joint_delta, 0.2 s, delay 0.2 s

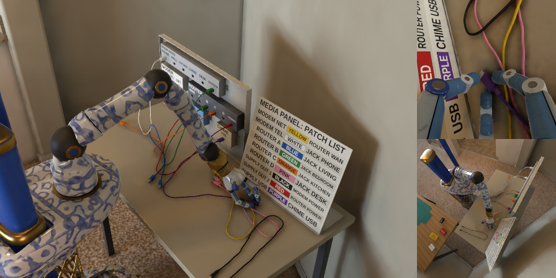R joints 19 62 -16 97 -118 21 -16, 513 -413 799, 22 -67 -71, -21 67 -71, 23, tips 0 -19 147, 18 7 146, -18 10 146. Torso joints 571. Base. Camera -569 -1078 2030, 62 50 -60, 63 -78 0

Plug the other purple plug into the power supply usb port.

R498495511518488515515506t500501499i501504501m498509503 B500500500
